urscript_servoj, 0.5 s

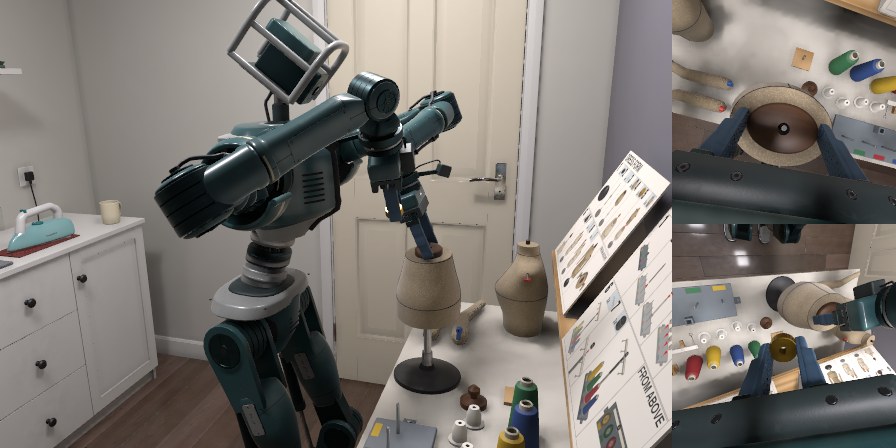R joints 108 72 -76 116 -57 93 -141, 360 -241 1216, 5 42 -91, -23 89 40, 27. L joints 111 3 -98 109 -94 85 111, 380 -57 1095, 38 4 -92, 10 -99 0, 79. Torso joints 462. Base. Camera 607 -1141 1437, -36 90 -26, 93 36 -2
servoj([1.8767, 1.2649, -1.3350, 2.0265, -0.9886, 1.6281, -2.4566]) # right
rq_move(192) # right
servoj([1.9294, 0.0585, -1.7032, 1.8951, -1.6393, 1.4922, 1.9363]) # left
rq_move(71) # left
set_torso([0.462])
set_base([0.000, 0.000, 0.0000])

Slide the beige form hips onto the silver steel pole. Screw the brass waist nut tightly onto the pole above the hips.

servoj([1.8772, 1.2655, -1.3343, 2.0266, -0.9877, 1.6286, -2.4565]) # right
rq_move(210) # right
servoj([1.9070, 0.0545, -1.7277, 1.9004, -1.6676, 1.4735, 1.9502]) # left
rq_move(97) # left
set_base([0.000, 0.000, -0.0001])
